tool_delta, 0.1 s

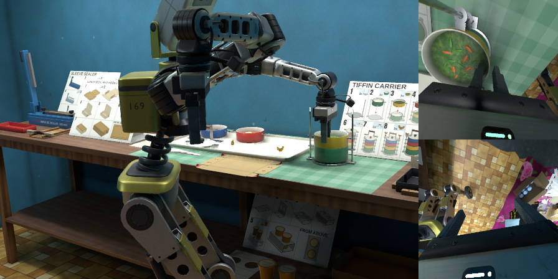R -34 233 1043, 0 100 0, -8 0 -100, 110. L 396 467 1862, -1 100 0, -51 0 -86, 21. Base. Camera 1349, -1 23 97, 100 5 0

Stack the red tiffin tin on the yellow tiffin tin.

R500500500 L499499490 B500500500
